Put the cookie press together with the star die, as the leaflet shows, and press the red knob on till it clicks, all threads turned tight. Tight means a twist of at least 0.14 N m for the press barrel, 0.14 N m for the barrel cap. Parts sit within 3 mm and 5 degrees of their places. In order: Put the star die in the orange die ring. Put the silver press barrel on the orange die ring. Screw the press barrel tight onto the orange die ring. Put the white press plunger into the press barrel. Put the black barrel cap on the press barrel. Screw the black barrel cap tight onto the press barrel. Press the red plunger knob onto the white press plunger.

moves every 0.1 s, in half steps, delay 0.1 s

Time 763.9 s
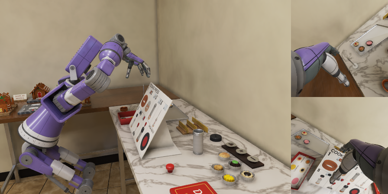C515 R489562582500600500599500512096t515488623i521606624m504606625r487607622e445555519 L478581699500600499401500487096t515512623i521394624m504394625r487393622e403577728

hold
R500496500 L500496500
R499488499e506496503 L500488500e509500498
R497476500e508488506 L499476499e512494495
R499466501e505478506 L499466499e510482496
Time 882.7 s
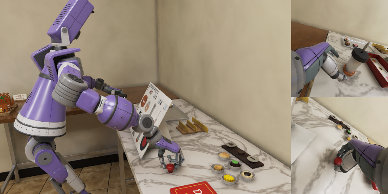C515 R522634462500600501600500505028t515527624i524569625m506569625r490540565e437547441 L449625680535564432411500454049t515496624i515410626m506456574r490460566e350580663

R500496500i499490497r500500497 L503502497
R499470499t501520494i499489497m500489496r500500497e497478497 L508512488
R499438499 L514522477501500501500
R500406500t501519494r500500497 L519530470
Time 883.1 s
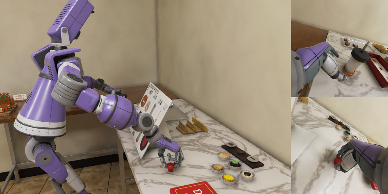C515 R522630462500600501600500505024t516529624i524568625m507568625r490540561e435543441 L450627678535564432411500454049t515496624i515410626m506456574r490460566e351581662

R500382500t501517495i499491498m499490497e462474491 L520534466
R500370500t501514496i499493499m499492498r500501497e461480492 L517532468
R500366500t501512497i499494499m499493498e472484496 L516530470t500497500i500502500
R501366501t500509498i499495499m500495499r500501498e482486498 L514526471t500491500i500507500
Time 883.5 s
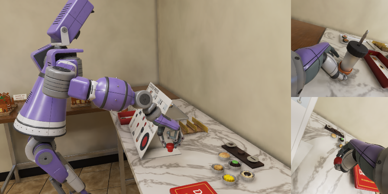C515 R522603462500600501600500505024t516528624i524568625m506568625r490541558e427538439 L454634671535565432411500454049t515496624i515410626m506456574r490460566e353585659

R500368506t500506499i499497499m500496499r500501498e494488500 L513522475t500488500i500511500
R500368521500496500500t500504499i499498499m500497499r500501499e510488502 L508514485t500490500i500511500
R499382544500494500500t500503499m500498499r500501501e522488504 Lt501488499i501511499m500500499r500500499
R499412576500492500500t500503499i500499500r500500502e539490508 Lt502470494i503528494m500500497r500500497
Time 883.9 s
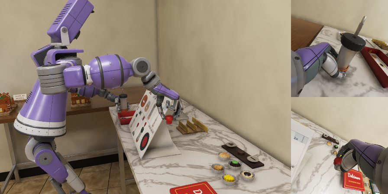C515 R522575465500600501600500507026t515527624i523568625m506568625r490542556e428535439 L457638667535565432411500454035t515487624i514419626m506456574r490460566e354587658

R499442606500488500500t500506499i500498500m500497499r500499502e549496510 Lt504452483i506545483
R498468623500486500500t501511497i500495499m500495498e563498516 Lt505448479i507549479m500500497r500500497
R499484633500486500500t501518495i499492498m500492497 Lt505447478i507551477m500500497r500500497
R497492637501486501500t501516495r500501499 Lt505452482i505548481m500500497
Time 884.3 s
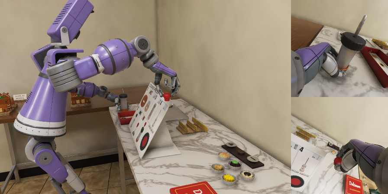C515 R522563489500600500599500516025t515528624i524568625m506568625r490541558e441534442 L456638667535565432411500454031t515483624i516419625m506456571r490460562e354587658

R497494637501484501500t501515496r500501498 Lt504461487i505544486m500500497r500500497
R497496637500484500500t501513497m500492498 Lt503471492i504539491m500500497
R497496634500486500500r500501499 Lt501479495i505530495m500500497r500499497
R496494639500484500500t500512497i499494499m500493498 Lt500487498i504521498m500500497
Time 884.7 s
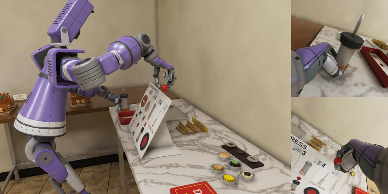C515 R521562518500600500596500527024t515528624i524567625m506568625r490542556e462536453 L457638667535565432411500454030t515482624i513418625m506456567r490460559e354587658

R496492639501484499500t500510498i499496499m500495498 Lt500489498i502516499m500500497r500499498
R496494636501486499500t500507499i500497500m500496499e587504594 Lt500492499i502512500r500499499
R495494634500484500500t500505499i500498499m500497499 Lt500488499i502515499m500499499r500499499
R489492634500484500500t500504499i500499499m500498499r500499501 Lt501478496i502525496m500499500r500499500
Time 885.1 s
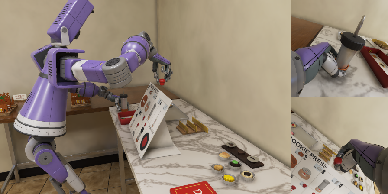C515 R521560553500600500592500540025t515527624i524567625m506568625r490543556e482537473 L457638667535565432411500454033t515485624i515419626m506456563r490458556e354587658

R480496634503484500500t500503499r500499502 Lt503463489i504538489m500500501r500500501
R464494630501484499500t500502499m500499499r500498503 Lt504453482i506547482
R450494626501484499500t500505499m500497499r500499503 Lt504455484i506545484m500500499r500499500
R437494619500486500500t500511498i499496500m500495499 Lt503459486i505542486
